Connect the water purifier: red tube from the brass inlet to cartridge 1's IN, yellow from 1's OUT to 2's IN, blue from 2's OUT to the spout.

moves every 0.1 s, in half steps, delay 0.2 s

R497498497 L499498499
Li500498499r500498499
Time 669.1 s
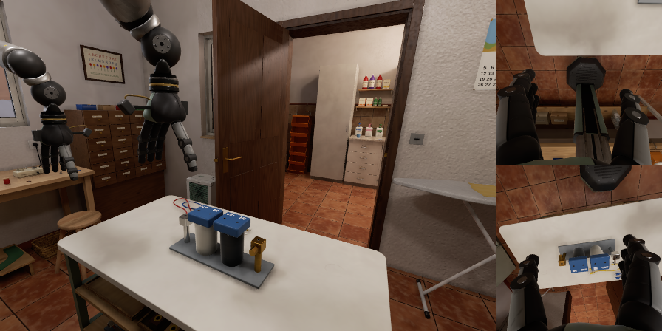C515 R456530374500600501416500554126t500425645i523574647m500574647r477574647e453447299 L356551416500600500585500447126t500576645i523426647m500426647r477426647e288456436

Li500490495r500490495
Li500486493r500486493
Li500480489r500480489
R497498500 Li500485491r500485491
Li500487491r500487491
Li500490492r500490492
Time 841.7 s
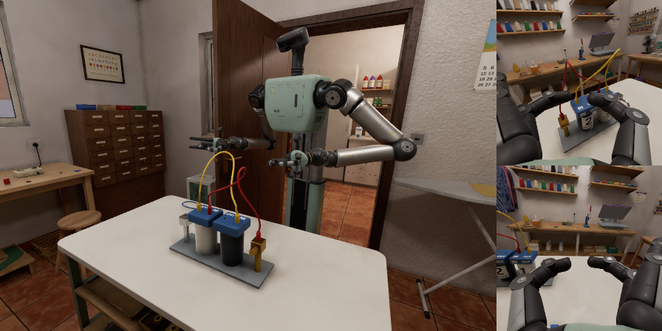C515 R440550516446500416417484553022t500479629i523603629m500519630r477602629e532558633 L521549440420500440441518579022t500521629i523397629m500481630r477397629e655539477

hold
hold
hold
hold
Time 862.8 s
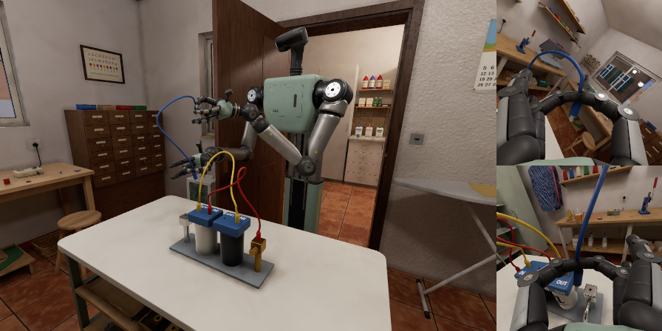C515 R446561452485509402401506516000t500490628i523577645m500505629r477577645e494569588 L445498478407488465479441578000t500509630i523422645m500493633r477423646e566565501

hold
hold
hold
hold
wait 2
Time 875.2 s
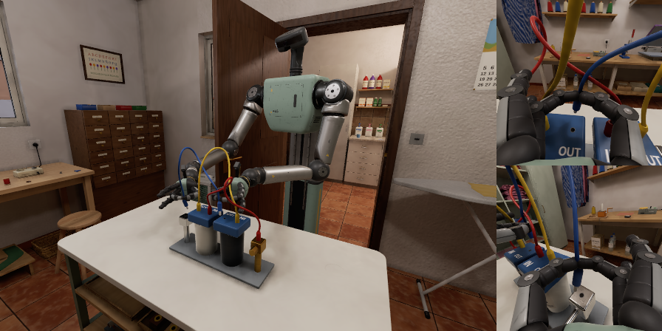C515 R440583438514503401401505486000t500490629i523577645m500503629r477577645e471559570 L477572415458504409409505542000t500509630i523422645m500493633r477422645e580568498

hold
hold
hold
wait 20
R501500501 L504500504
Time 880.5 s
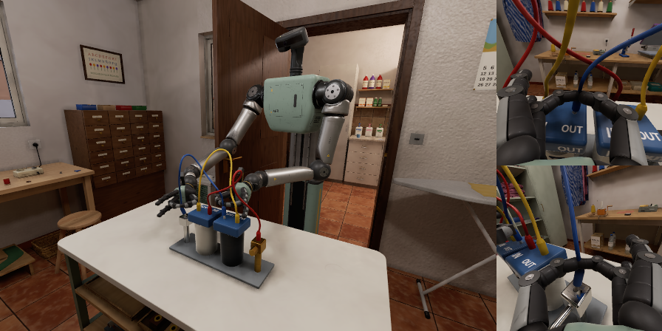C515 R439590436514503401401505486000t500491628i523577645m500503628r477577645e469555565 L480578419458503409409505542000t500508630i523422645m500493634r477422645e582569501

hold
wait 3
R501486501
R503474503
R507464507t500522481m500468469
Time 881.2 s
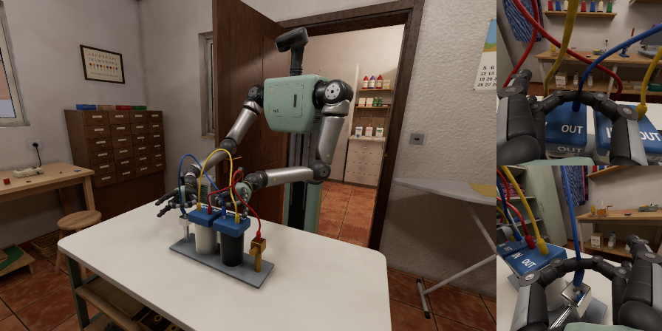C515 R439589436514504401401505486000t500492628i523577645m500503628r477577645e469556565 L480578419458503409409505542000t500508630i523422645m500493634r477422645e582569501

R512466511t500520485i500497502m500471475r500497502
R510478509t500517487i500494503m500475480r500494503
Rt500514490i500493503m500479485r500493503
Rt500512492i500498501m500482488r500497501
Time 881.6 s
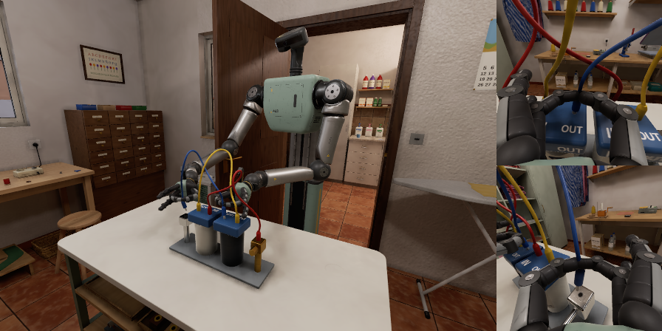C515 R440583438514504401401505486000t500491628i523575646m500503629r477575646e471558570 L480578419458503409409505542000t500508631i523422645m500493634r477422645e582569501

R501498499i500502499r500502499
Ri500504498r500504498
Ri500504498r500505498
hold
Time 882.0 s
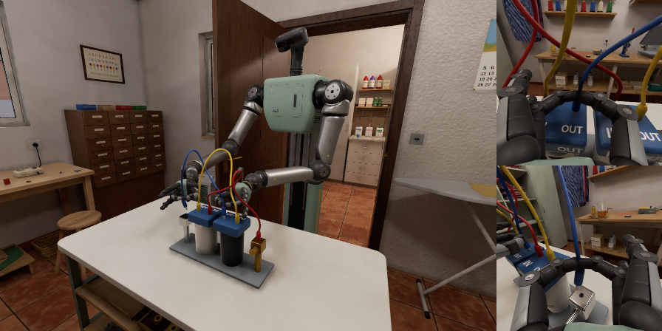C515 R440583438514503401401505486000t500491629i523574647m500503629r477573647e471558570 L480578419458503409409505542000t500508631i523422645m500493634r477422645e582569501

Ri500502499
R501498499
hold
Ri500501500
R504498501
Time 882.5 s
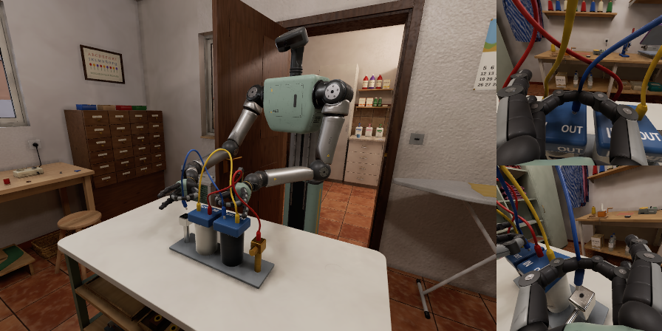C515 R440583438514503401401505486000t500491629i523577645m500503629r477576646e471558569 L480578419458503409409505542000t500508631i523422645m500493634r477422645e582569501

R501504501
R493514502
R492520501
R497518497
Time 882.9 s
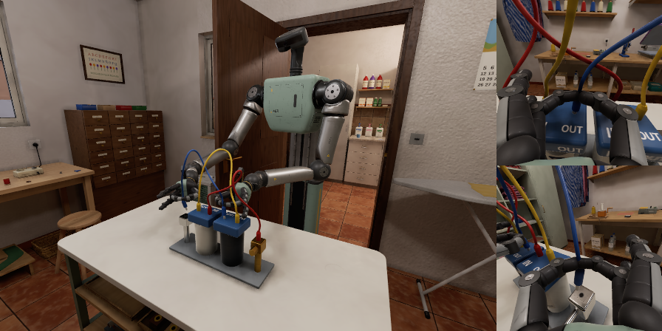C515 R440584438514503401401505486000t500491629i523578645m500503629r477576646e471558569 L480578419458503409409505542000t500508631i523422645m500493634r477422645e582569501

R502512494
R505510494
R505510494
R505510497
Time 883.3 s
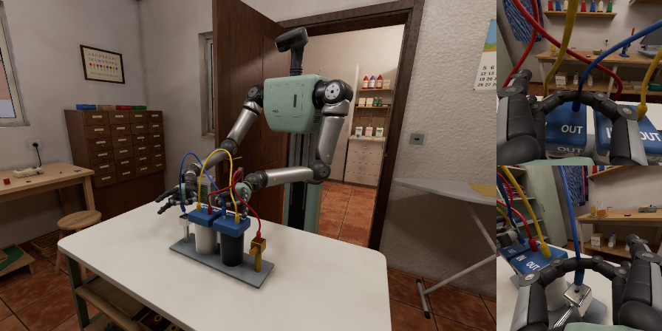C515 R439588437515503401401505486000t500491629i523577645m500503629r477576646e470557566 L480578419458503409409505542000t500508631i523422645m500493634r477422645e582569501

R503506500
hold
R503500500
Rt500513491m500480486r500501499
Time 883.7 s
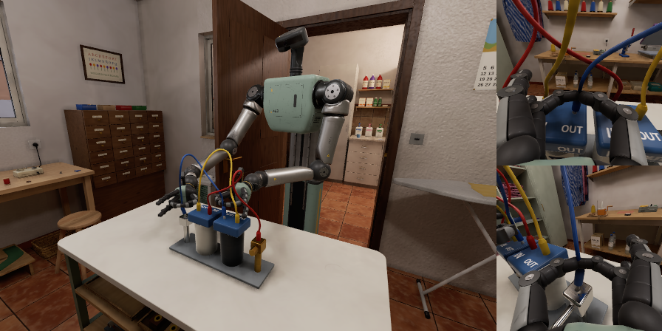C515 R440589437514503401401505486000t500491629i523577645m500503629r477576646e470556565 L480578419458503409409505542000t500508631i523422645m500493634r477422645e582569501

hold
Rm500481486
Rt500512492m500482487
Rt500513491
R504500504t500515489m500478483 L504506496
R507500507t500518487m500475479 L505506494
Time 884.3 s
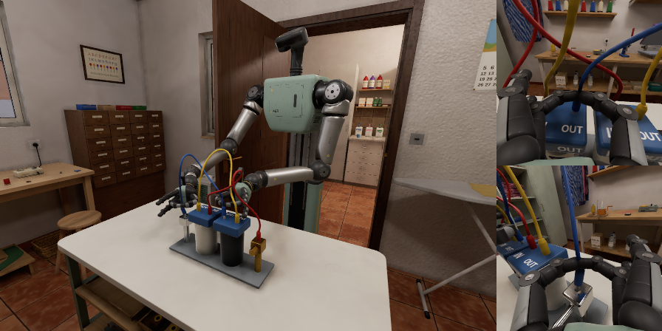C515 R440589436514503401401505486000t500491629i523577645m500503629r477577645e470556565 L480578419458503409409505542000t500508631i523422645m500493634r477422645e582569501

R509500508t500520484m500472474 L508506491
R510500509t500522482m500469470 L508506488
R509500511t500523479m500467466 L508504488e499498486
R509500511t500524479 L506504490
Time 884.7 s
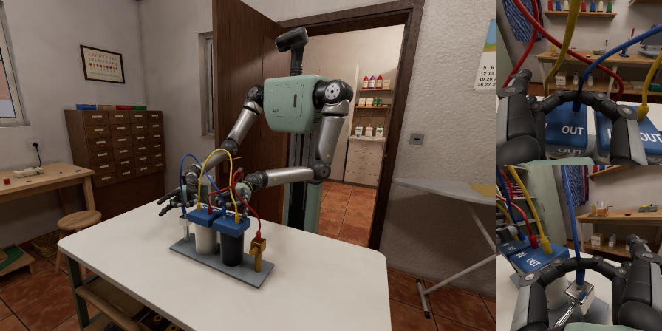C515 R441589438514503401401505486000t500491629i523577645m500503629r477577645e471558567 L480579418458503409409505542000t500508631i523422645m500493634r477422645e583569500

Lt500475477m500537459
Lt500477479i500499499m500536463r500499500
R504500501 Lt500479481i500498499m500534467r500498499
Lt500481484i500496498m500531471r500497498
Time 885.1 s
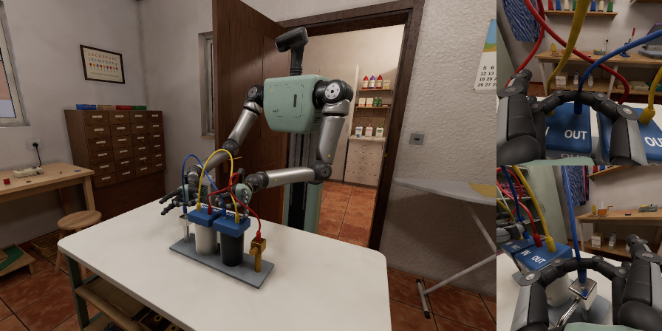C515 R442589439514503401401505486000t500492629i523577645m500503629r477577645e472558569 L480579417458504409409505542000t500508631i523422645m500493634r477422645e583569499

L506504500t500483486i500495498m500529475r500496498
R507502501 L507506501t500485488i500494497m500526479r500494497
R509506502 L509510502t500487490i500494497m500523483r500494497
R509514502 L507516501t500489492i500494496m500519486r500494497
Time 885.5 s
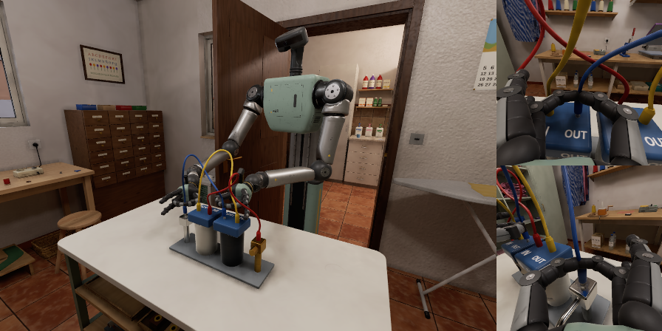C515 R442589439514503401401505486000t500492629i523577645m500503629r477577645e472559569 L481579417458503409409504542000t500508631i523417643m500493634r477417643e583569499

R506520502 L505522497t500491494i500494496m500515490r500494496
R503526503 L504522496t500494496i500494496m500511493r500494496
R501526501 L504528496i500494496r500494496
R503532503 L505532494i500494496r500494496
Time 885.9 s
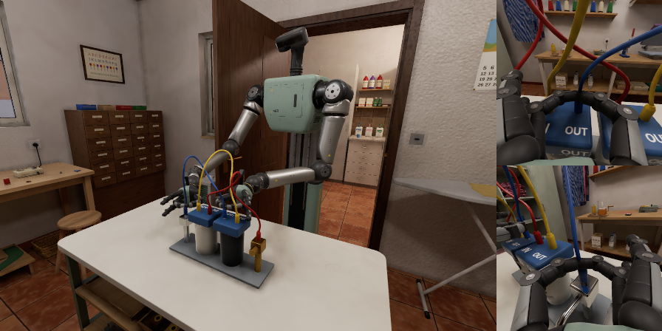C515 R442591439514502401401504486000t500492628i523577645m500503629r477577645e472558568 L481580417458502409409504542000t500509631i523410639m500493634r477411639e583569499

R503538503 L507536493t500494496r500495497
R503542503 L507540493i500497498m500510493
R504542504 L504536493r500498499
R502538504 Li500498499r500499499
